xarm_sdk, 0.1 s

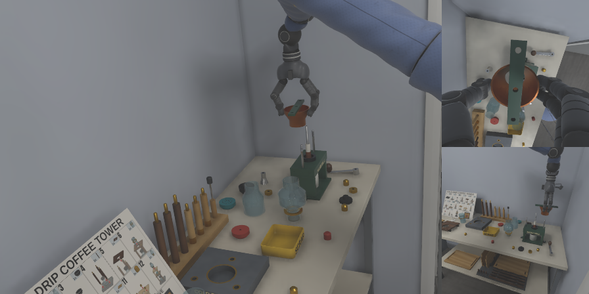R 420 -982 1055, -1 1 -100, -96 28 2, 81, tips 0 -55 176, 15 49 178, -15 49 178. Base. Camera 506 687 1620, 11 -92 -37, -99 -6 -13
arm.set_servo_cartesian([420.0, -981.9, 1055.0, 179.1, 0.2, -106.3])
arm.set_gripper_position(455)
arm.move_thumb(0.0, -54.8, 176.5)
arm.move_index(15.2, 49.3, 178.1)
arm.move_middle(-15.2, 49.1, 177.7)
base.move(0.0, 0.0, 0.0)

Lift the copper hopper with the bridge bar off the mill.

arm.set_servo_cartesian([431.5, -1016.0, 1012.7, 179.5, 0.1, -102.3])
arm.set_gripper_position(371)
arm.move_thumb(0.0, -45.8, 175.9)
arm.move_index(15.2, 42.0, 177.4)
arm.move_middle(-15.2, 42.7, 177.1)
